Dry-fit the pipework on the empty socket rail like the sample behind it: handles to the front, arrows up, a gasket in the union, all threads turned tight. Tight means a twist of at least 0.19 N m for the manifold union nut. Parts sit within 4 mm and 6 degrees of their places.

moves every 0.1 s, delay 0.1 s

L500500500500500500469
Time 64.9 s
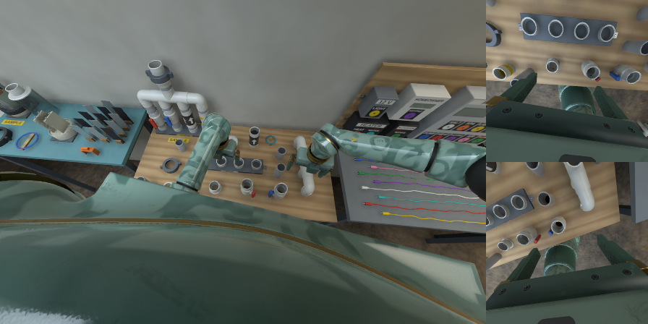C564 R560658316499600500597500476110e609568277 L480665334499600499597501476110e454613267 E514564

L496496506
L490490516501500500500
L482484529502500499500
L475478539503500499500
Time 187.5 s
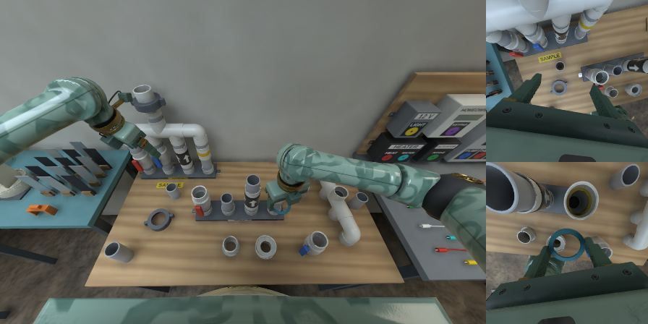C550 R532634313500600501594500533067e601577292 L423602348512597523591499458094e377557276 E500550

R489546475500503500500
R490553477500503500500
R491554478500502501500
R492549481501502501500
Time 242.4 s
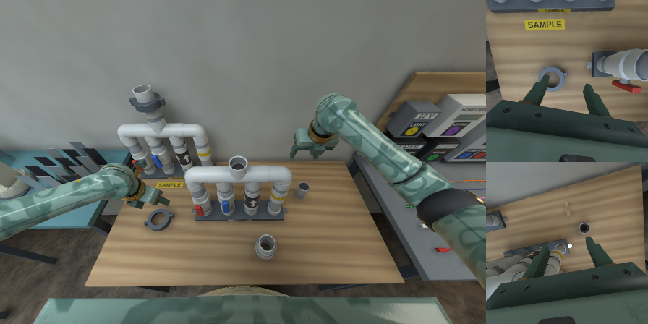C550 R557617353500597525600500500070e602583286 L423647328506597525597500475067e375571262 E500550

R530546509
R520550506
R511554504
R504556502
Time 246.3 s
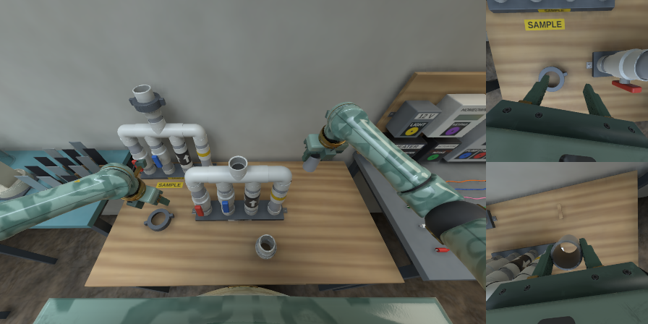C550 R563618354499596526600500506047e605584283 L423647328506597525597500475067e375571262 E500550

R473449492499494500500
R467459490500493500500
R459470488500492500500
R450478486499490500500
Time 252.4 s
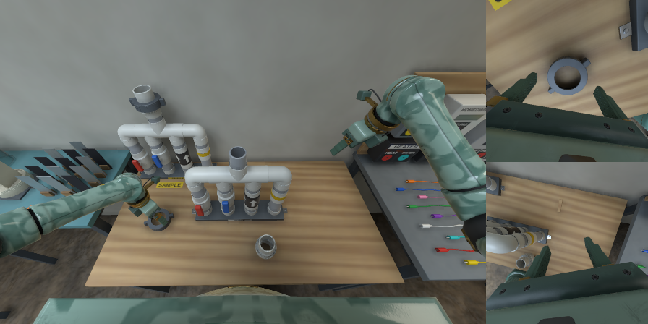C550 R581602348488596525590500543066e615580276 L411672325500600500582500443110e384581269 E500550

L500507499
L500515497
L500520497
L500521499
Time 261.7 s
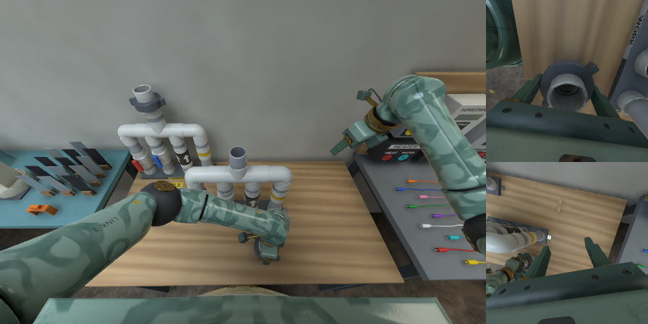C550 R581602348488596525590500543066e615580276 L521674295500600500515500599090e457587295 E500550

hold
L499501500
L499501500500500500515
L499500500
L499499499
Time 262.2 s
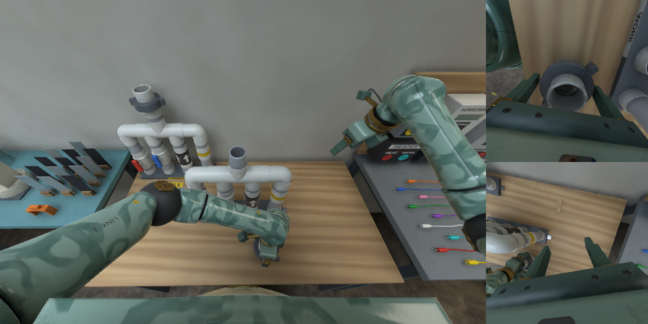C550 R581602348488596525590500543066e615580276 L521674295499600500517500599105e457587295 E500550

L499498499e500496502
hold
L500498500
L500497499
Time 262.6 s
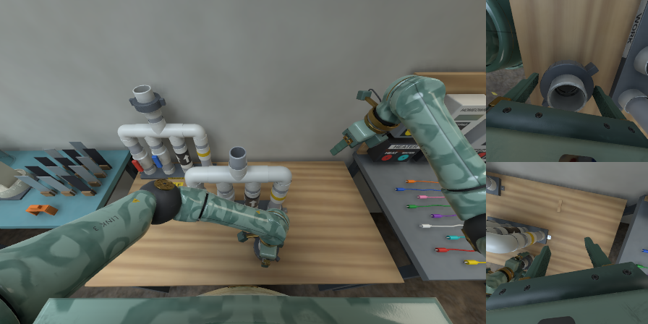C550 R581602348488596525590500543066e615580276 L521674295500600500517500599105e457586296 E500550

L500492500
L499487500500498500500
L499486500500484500500
L500489499499468500500
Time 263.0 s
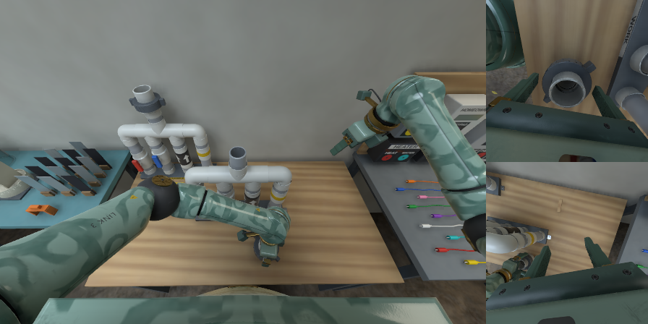C550 R581602348488596525590500543066e615580276 L521670295500600500513500599105e456585297 E500550

L500493500499455500500
L500497500499446500500
L500500499500442500500
L500500499500441500500
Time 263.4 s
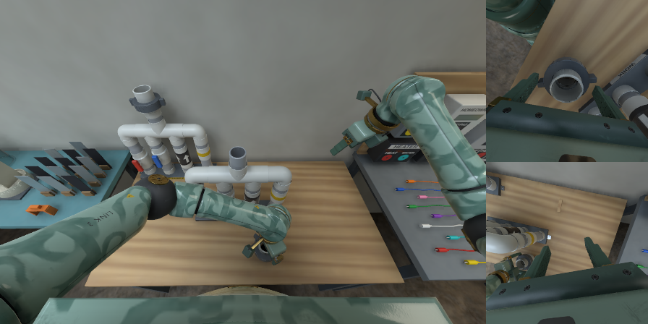C550 R581602348488596525590500543066e615580276 L521667295500600499448501585105e455585297 E500550

L500500499499442500500
L500500500499442500500
L500500500499441500500
L500500500500442500500e499503498
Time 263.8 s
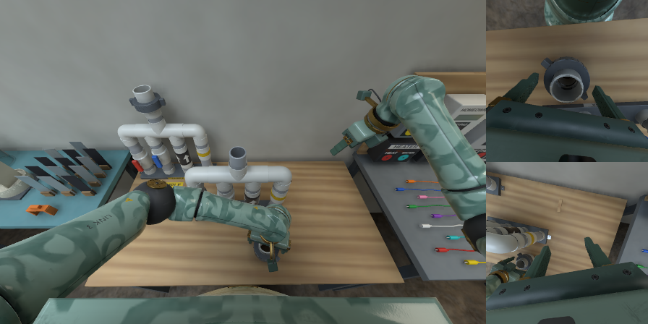C550 R581602348488596525590500543066e615580276 L521668295500600499401500517105e454587296 E500550

L500499500500442500500
L500499500499442500500
L500500499499441500500
L500500500499441500500
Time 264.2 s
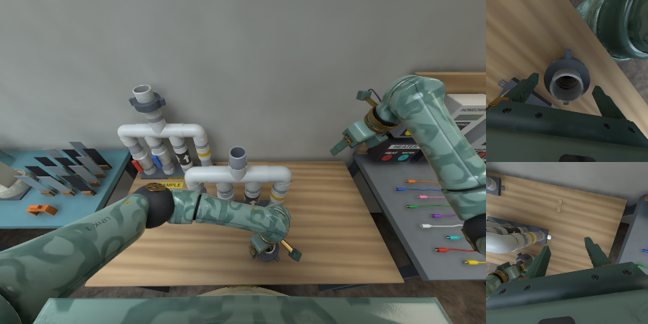C550 R581602348488596525590500543066e615580276 L521668295501600500422500437105e453589295 E500550

L500500500499442500500
L500500500499442500500
L500500499499442500500
L499499500500441500500e499504496
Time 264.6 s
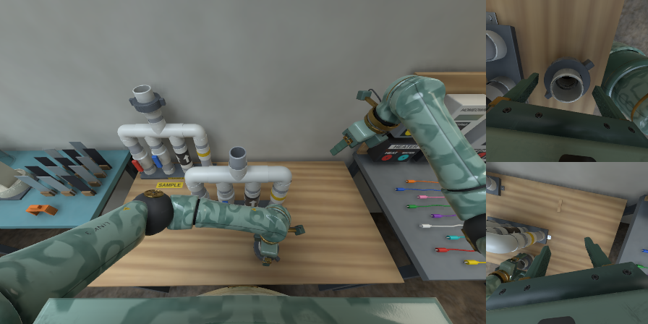C550 R581602348488596525590500543066e615580276 L521668295501600500495500400105e452592292 E500550

L499499500500441500500
L500499500499442500500
L500500500499442500500
L500500500499441500500
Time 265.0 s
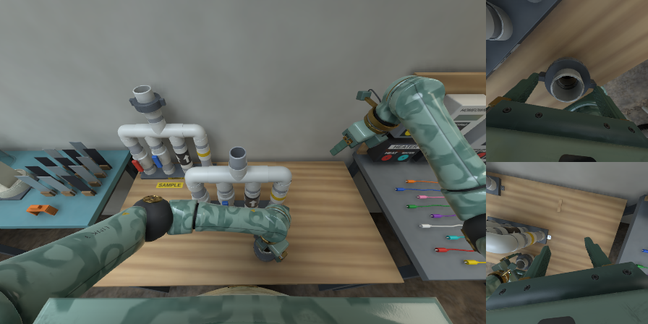C550 R581603348488596525590500543066e615580276 L521668295500600500572500431105e451594290 E500550

L500500500499441500500
L500500499499442500500e499507494
L500500499500442500500
L500499500500443500500
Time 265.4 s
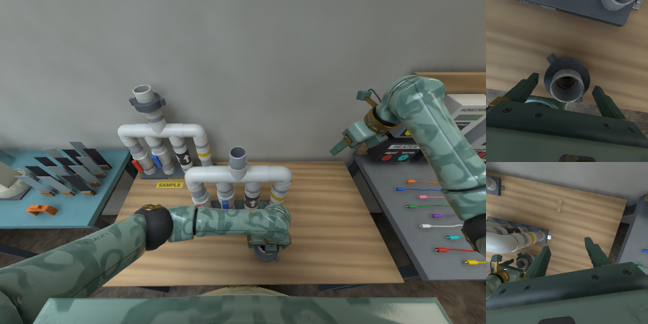C550 R581602348488596525591500543066e615580276 L521668295500600500600500509105e451598287 E500550

L500501500500450500500
L500504500500460500500
L500510500500476500500
L500515500
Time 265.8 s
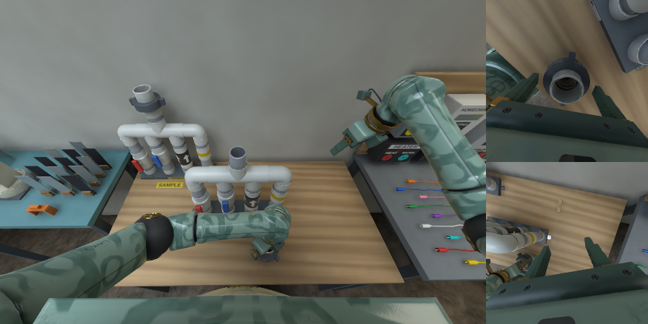C550 R581602348488596525590500543066e615580276 L521669295499600500573500569105e452601283 E500550

L500513499
L500507499500500499471
hold
L500501500
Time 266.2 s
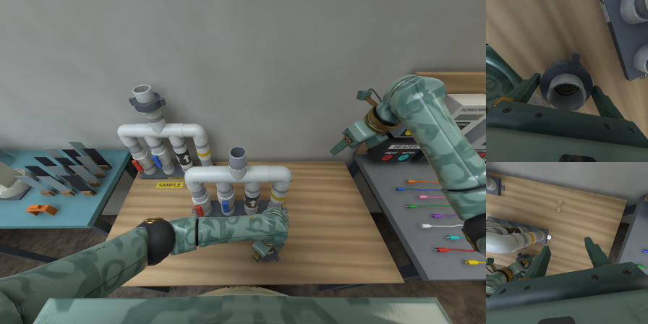C550 R581602348488596525590500543066e615580276 L521673295500600500570500572089e452602281 E500550

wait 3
L500502500
L500504500500503500500
L500505500501516500500
L500505500501532500500
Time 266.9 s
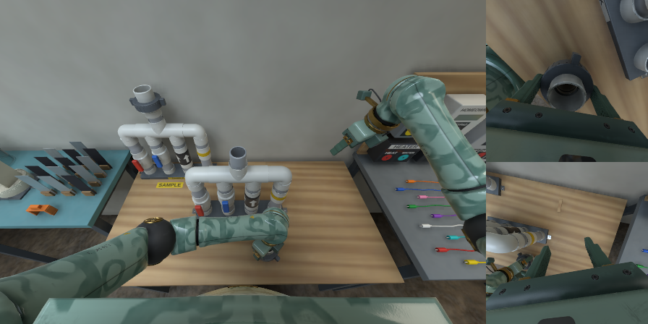C550 R581602348488596525590500543066e615580276 L521673295500600500573500569089e453602281 E500550

L499506500501546500500e501492509
R500500500 L499506499501555500500e501491511
L499506499501558500500
L499506499501559500500
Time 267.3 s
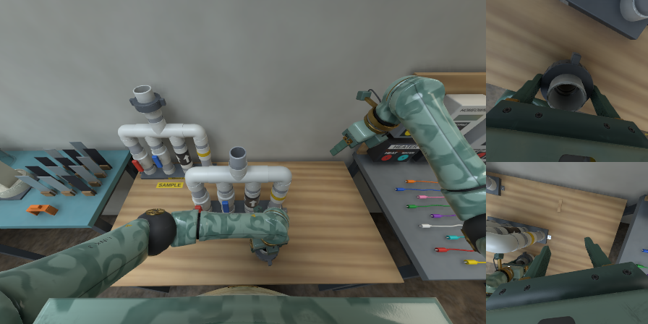C550 R581602348488596525590500543066e615580276 L521674295500600500600500508089e453599285 E500550

L499506499501559500500
L498506499501560500500
L498506499501559500500
L498506499501559500500
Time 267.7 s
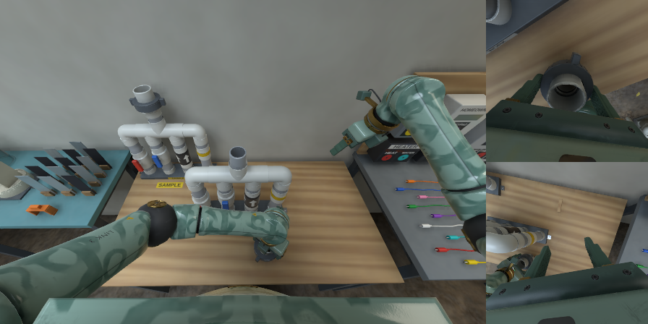C550 R581602348488596525590500543066e615580276 L521674295500600500572500430089e453596288 E500550

L498506499501559500500e503492507
L498506499501559500500
L497506499502559500500
L497506500502560500500
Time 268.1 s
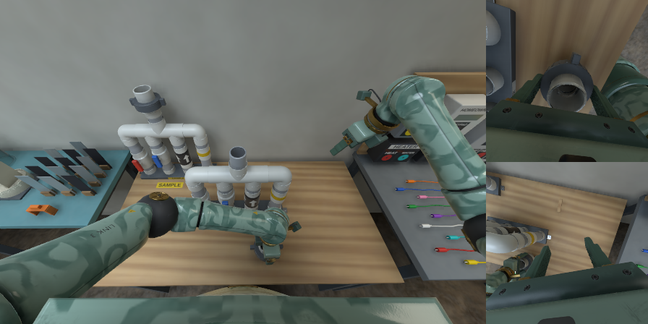C550 R581602348488596525590500543066e615580276 L522674295501600499496499400089e454592291 E500550

L497506500502560500500
L497506500502559500500
L498507500502559500500
L498507501502559500500
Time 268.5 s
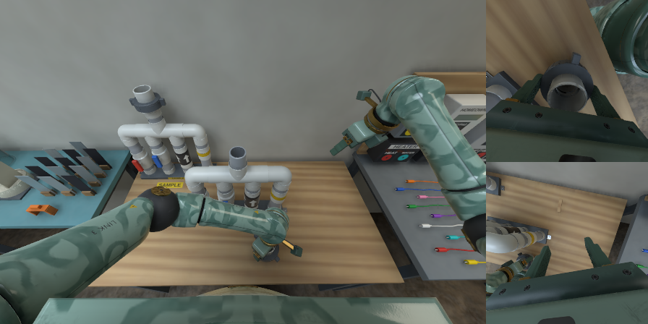C550 R581602348488596525590500543066e615580276 L521674295500600498422499438089e455590293 E500550

L498506501502559499500
L498506501502559499500
L498506501502560499500
L498506501501559499500
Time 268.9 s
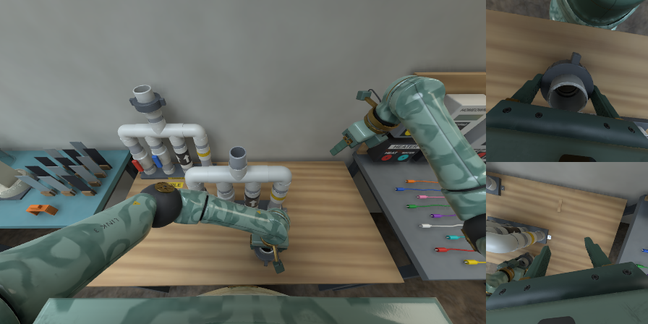C550 R581602348488596525590500543066e615580276 L521674295499600499402499518090e457588295 E500550

L498506501501558499500e502496503
L498506500500559499500e502496503
L498506500500559499500e501497502
L498506500500558499500
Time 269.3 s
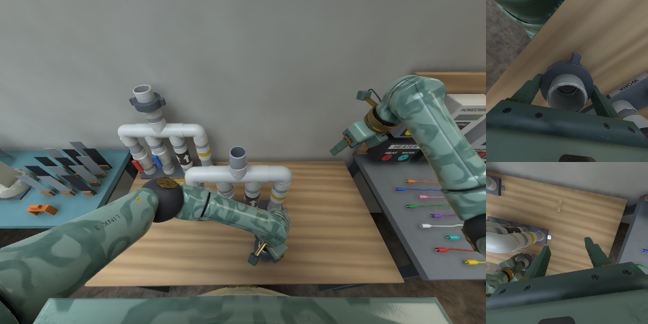C550 R581602348488596525590500543066e615580276 L521674295499600500449500586089e458585296 E500550

L498506500500551500500
L498506500500542500500
L498506500500524500500
L498506500500510500500
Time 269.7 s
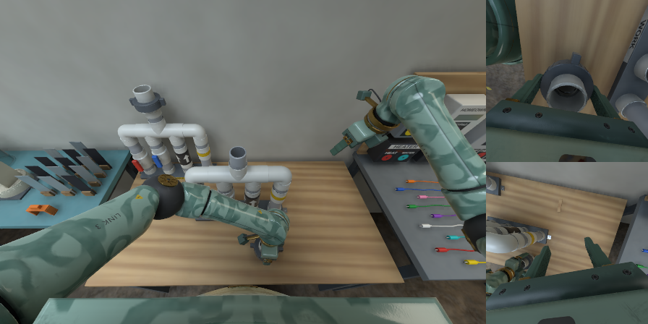C550 R581602348488596525590500543066e615580276 L521674295500600500513500599089e459584297 E500550

hold
hold
L498503500
L498501499500500500515
L498500499
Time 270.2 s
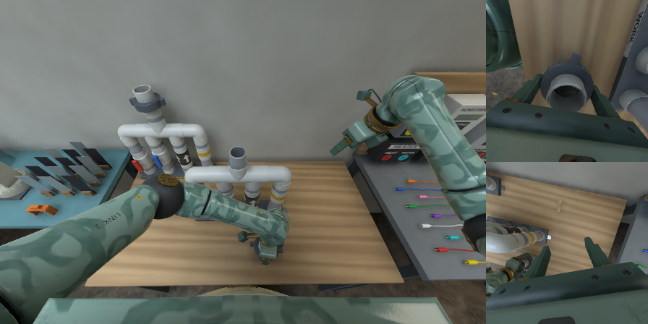C550 R581602348488596525590500543066e615580276 L521674295500600500517500599089e459583297 E500550

hold
L500498500
hold
hold
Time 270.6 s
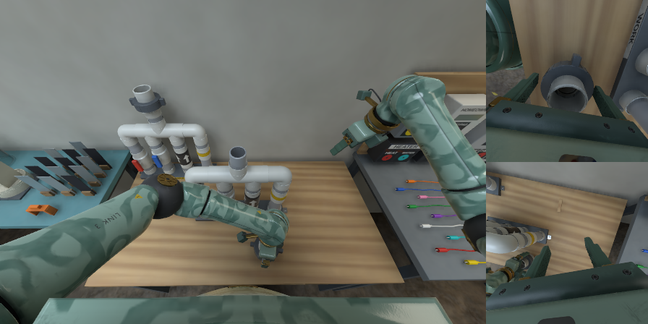C550 R581602348488596525590500543066e615580276 L521674295500600500517500599104e459583297 E500550

L500498500
L500492499
L500486499500497500500
L499486500500485500500
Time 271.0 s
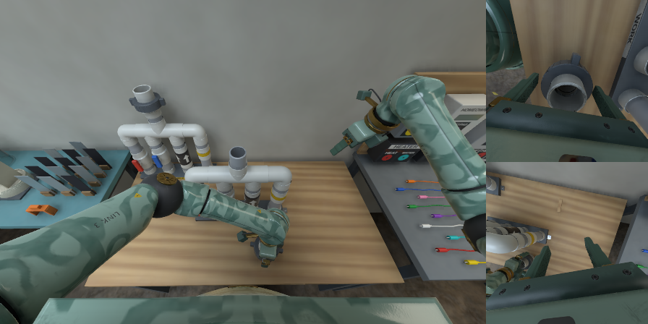C550 R581602348488596525590500543066e615580276 L521673295500600500517500599104e458582298 E500550

L499489500500470500500
L500494500499455500500
L500498500499447500500
L500500499499443501500e500501499
